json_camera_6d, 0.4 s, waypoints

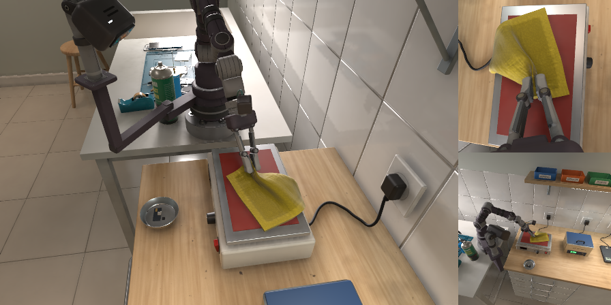R 44 22 597, 24 96 16, -90 28 -33, 4. Camera 526, 0 -76 -65
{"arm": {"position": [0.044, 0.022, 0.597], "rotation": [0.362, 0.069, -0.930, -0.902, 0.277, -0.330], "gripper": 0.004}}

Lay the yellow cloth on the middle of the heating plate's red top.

{"arm": {"position": [0.031, 0.019, 0.632], "rotation": [0.380, 0.170, -0.909, -0.903, 0.282, -0.325], "gripper": 0.000}}
